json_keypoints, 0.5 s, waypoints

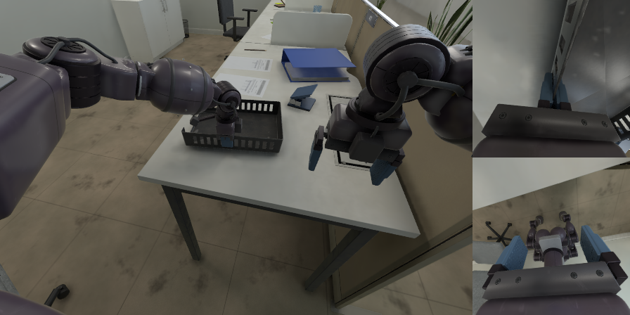R 554 -80 235, 0 0 -100, 0 -100 0, 94. L 760 220 39, 2 1 -100, 98 20 2, 3. Camera 264 25 500, 67 22 -71, 31 -95 0
{"right": {"points": [554.4, -79.7, 354.6, 554.4, -22.7, 234.6, 554.3, -136.7, 234.6]}, "left": {"points": [758.1, 219.0, 159.4, 771.5, 222.4, 39.6, 749.1, 217.9, 39.2]}}

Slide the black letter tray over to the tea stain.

{"right": {"points": [554.2, -79.7, 354.5, 554.2, -22.7, 234.5, 554.1, -136.7, 234.5]}, "left": {"points": [768.2, 260.0, 155.7, 783.4, 261.5, 36.1, 760.1, 259.8, 35.4]}}
